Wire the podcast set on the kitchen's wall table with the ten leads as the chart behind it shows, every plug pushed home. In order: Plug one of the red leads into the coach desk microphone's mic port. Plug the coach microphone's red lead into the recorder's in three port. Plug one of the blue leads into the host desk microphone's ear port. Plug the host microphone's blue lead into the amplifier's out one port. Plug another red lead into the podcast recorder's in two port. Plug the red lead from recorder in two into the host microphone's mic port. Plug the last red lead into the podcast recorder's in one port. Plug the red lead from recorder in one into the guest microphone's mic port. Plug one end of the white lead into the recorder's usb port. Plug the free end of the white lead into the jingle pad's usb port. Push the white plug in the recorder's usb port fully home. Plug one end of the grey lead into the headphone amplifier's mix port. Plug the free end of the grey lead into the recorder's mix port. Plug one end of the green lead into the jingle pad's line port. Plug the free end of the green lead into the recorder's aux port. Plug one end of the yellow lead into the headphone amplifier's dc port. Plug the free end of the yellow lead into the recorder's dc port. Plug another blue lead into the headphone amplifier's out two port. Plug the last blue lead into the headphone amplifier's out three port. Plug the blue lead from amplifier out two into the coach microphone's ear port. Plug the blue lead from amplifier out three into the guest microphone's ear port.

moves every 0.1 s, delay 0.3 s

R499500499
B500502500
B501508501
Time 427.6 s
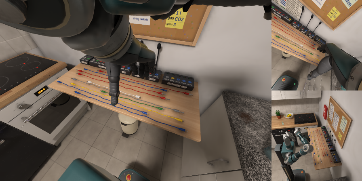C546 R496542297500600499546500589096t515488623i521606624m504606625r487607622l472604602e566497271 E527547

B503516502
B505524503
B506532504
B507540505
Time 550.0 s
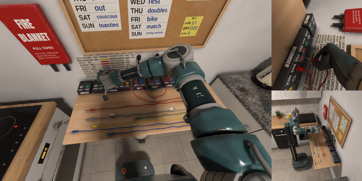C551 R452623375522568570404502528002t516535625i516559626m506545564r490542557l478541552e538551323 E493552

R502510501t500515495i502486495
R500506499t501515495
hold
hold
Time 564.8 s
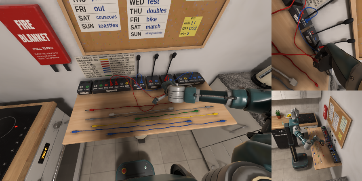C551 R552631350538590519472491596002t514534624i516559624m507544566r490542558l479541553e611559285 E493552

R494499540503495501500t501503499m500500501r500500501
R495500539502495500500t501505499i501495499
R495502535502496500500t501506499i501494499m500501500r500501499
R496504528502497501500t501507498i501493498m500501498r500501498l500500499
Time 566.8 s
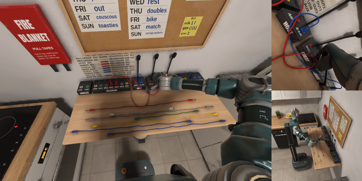C551 R544638378534589530461484591002t515535624i516560625m507544567r490541560l478540554e599563298 E493552

R496504498506503485500i500497499
R497504497506503484500i500498499
R497504497506502485500m500500501
R497503497505502487500i500498500r500500501l500500501
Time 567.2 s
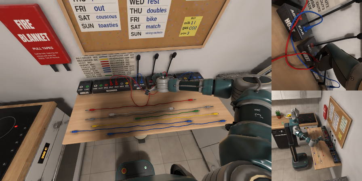C551 R544639378544583534462484591002t514534624i516560625m506543568r490541561l479540555e595565302 E493552

R498502498503502492500m500500501
R499502498501501496500
hold
hold
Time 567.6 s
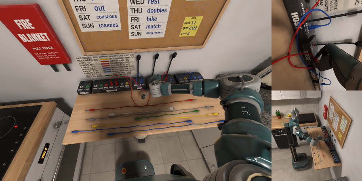C551 R544639378559572538461484591003t514535624i516561625m506543569r490541561l479540555e590567305 E493552

R499502499501501496500e494500504
R499503499503501492500
R498503498504502490500
R498503498504502490500m500500501
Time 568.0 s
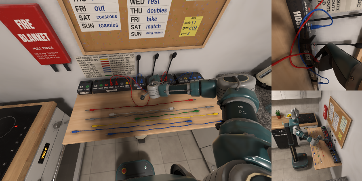C551 R544639378561569538461484591002t515535624i515561626m506543569r490541562l479540556e588568307 E493552

hold
hold
R500501498500500499500
hold
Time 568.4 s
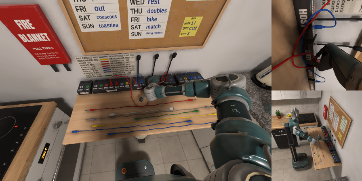C551 R543640378571558541461484591002t515535624i515560626m506543570r490541562l479540556e584570309 E493552

hold
R500499499t501505499i501495499
R500496498t502510497i502490497m500500499
R500490497t502515495i502485494m500500497r500500498l500500498
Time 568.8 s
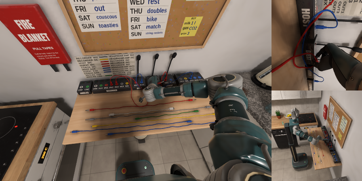C551 R543640378571557541461484591002t515535624i515561626m506543570r490541562l479540556e583570309 E493552

R499485494501500500500t502511496i502489496r500500497
R498482491502501502500t501507498i501494498m500500497e505491499
R496481490503503505500m500500497r500501497l501501498
R493483490504505510500
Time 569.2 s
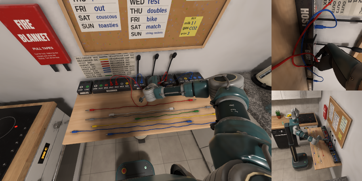C551 R544637377571557541461484591000t515536624i516559625m506543568r490541561l479540555e585569308 E493552

R490486491505507514500m500501498l500501498
R489489492506509516500
R488490492506509517500
R488491492506509517500
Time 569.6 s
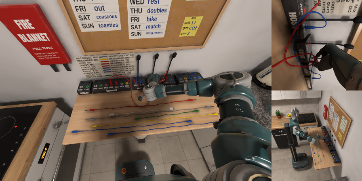C551 R542631374567562540468476592001t515536624i516559625m506544565r490542558l479541553e587567307 E493552

R489490492506509517500e500503499
R489490492506509517500
R488490493507509517500
R487492493507509517500
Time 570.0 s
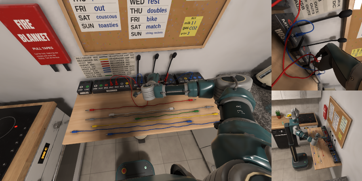C551 R537627371556574538487463592001t515536624i516559625m506545564r490542557l478541552e587569307 E493552

R487493494506509517500
R487495495506509517500
R486498495506509517500
R485499496507509517500e494510501
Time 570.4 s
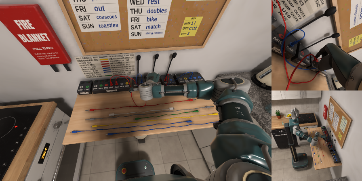C551 R532624368541582539509454588001t515536624i516559625m506545564r490542557l478541552e586573306 E493552

R485499496507508517500e494509501
R485499496507509517500e494509501
R485499496506509517500e493513499
R485500497506509517500e492514499
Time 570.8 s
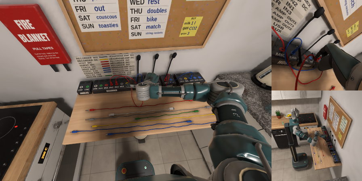C551 R526624367527587542529451582001t515536624i516559625m506545564r490542557l478541552e585576307 E493552

R485500498506509517500e493514499
R486500501507509517500e492513499
R486499503507509517500e492512499
R487500505506509517500
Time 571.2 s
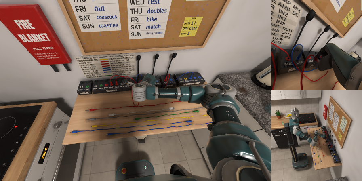C551 R519624366510587548553455572001t515536624i516559625m506545564r490542557l478541552e580582307 E493552

R487500506506509518500
R487500506507508518500
R487499506507508517500
R487500506507509517500
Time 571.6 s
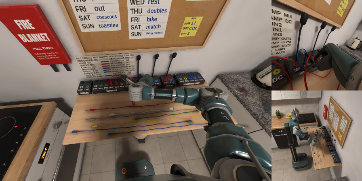C551 R514623368497584554569462562001t515536624i516559625m506545564r490542557l478541552e577586307 E493552

R487500506506509517500e488510500
R487500506506508516500
R488500506506508515500
R491500503505506512500
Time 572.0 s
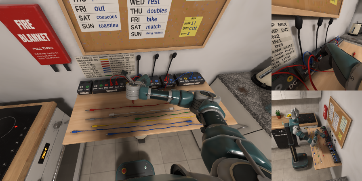C551 R508623372483575564585479547001t515536624i516559625m506545564r490542557l478541552e572593306 E493552

R494500502503504508500
R496499500502502504500
hold
R499499499500500500500
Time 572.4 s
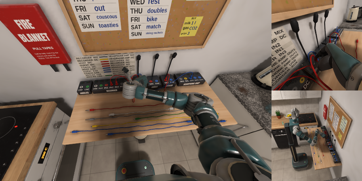C551 R504623375476566571592493538001t515536624i516559625m506545564r490542557l478541552e569596305 E493552

hold
hold
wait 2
R494502502500500501500
R489505505499500502500
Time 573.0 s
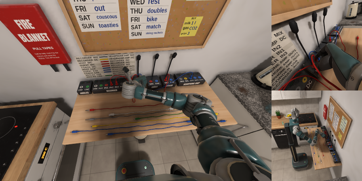C551 R503623375475565572593495537001t515536624i516559625m506545564r490542557l478541552e568597305 E493552

R487507507499500502500
R488508506499500502500
R493508503
R497508500e498500501
R501506501
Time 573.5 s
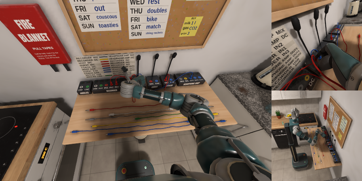C551 R499625378474565571593497537001t515536624i516559625m506545564r490542557l478541552e564598305 E493552

R503503504
R503501507
R503500509
R504499510
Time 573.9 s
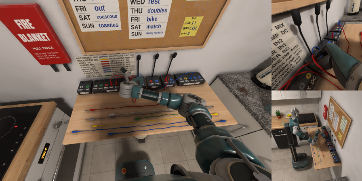C551 R499628379473565571593498537001t515536624i516559625m506545564r490542557l478541552e564598306 E493552

R504499509
R504499509
R503499508
R503494506
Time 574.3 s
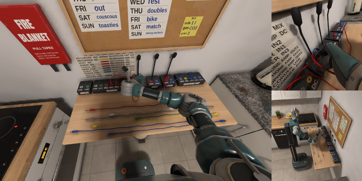C551 R500628382473565571593498537001t515536624i516559625m506545564r490542557l478541552e564597306 E493552

R501490502
R501488494
R501491486e507497499
R502493480e509498498
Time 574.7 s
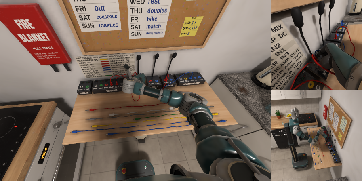C551 R502627386473565571593498537001t515536624i516559625m506545564r490542557l478541552e564596306 E493552

R501495478
R501497479
R501498482r499501499
R501499489
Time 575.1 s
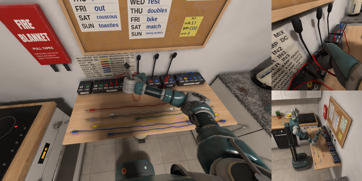C551 R503624381473565571593498537001t515536624i516559625m506545564r490542557l478541552e568596306 E493552

R499499495
hold
hold
hold
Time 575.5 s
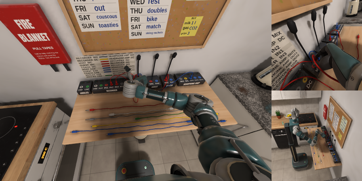C551 R504623375473565571593498537001t515536624i516559625m506545564r490543557l478541552e569597304 E493552

hold
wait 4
R496502506t501511497i501490497
R493504513t501513496i502487496m500500499
R492506518l500501499
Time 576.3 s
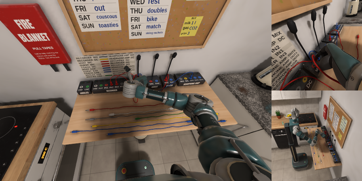C551 R503623375473565571593498537001t515536624i516559625m506545564r490543557l478541552e569597304 E493552

R493507517t501513495r500500499e490497505
R495508510i502486495
R497507503
Rt502513496m500501499
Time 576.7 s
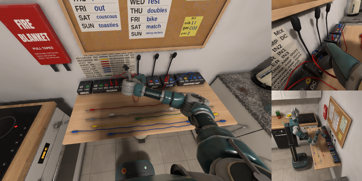C551 R501626382473565571593498537000t514536624i516559625m506545563r490543556l478542551e565597306 E493552

R499501498500500501500
hold
hold
hold
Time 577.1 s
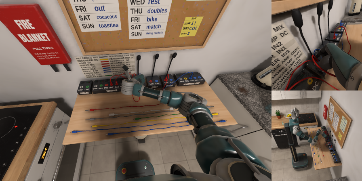C551 R500628383473565571593499537001t514537624i516559625m506545563r490543556l478542551e564597306 E493552

R499501499502500500500
R499503499503500501500e500508495
R499505499503500501500e499511493
R500504499e499510493
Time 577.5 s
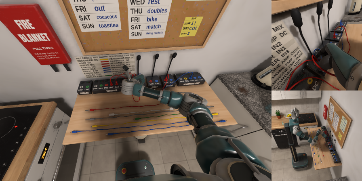C551 R500628383473564572593499537001t514537624i516559625m506546563r490543556l478542551e564597306 E493552

R500503499
R500503499
hold
hold
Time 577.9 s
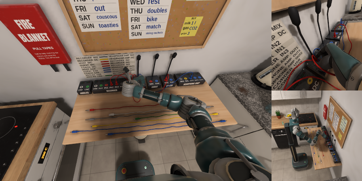C551 R500630383472562573593499537001t514537624i516559625m506546563r490543556l478542551e564601303 E493552

hold
R499503499
R499507499
R499509499
R499510498t502515495i502485494
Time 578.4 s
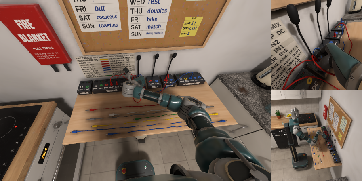C551 R500630383472562573593499537001t514537624i516559625m506546563r490543556l478542551e564601303 E493552

R499512498t502518493i503482493
R498512499t502521492i503479491e497509494
R498513498t502524490i504477490e496511493
R498515498t502526489i505474488e496511492
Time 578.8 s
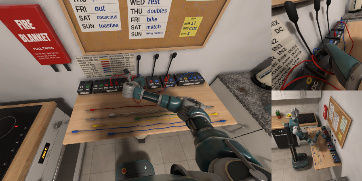C551 R500633383472562573593499537001t516536624i516559625m506546563r490543556l478542551e563603303 E493552

R498516498t502528487i506472486
R498516498t501528487
R499511498
hold
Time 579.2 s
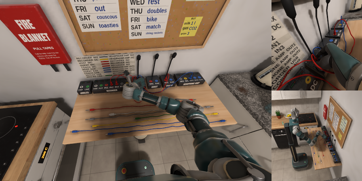C551 R500636384472561574593499537000t518538624i516558625m506545562r490543556l478542551e562606301 E493552

R499504498
R499500498
R499499498
hold
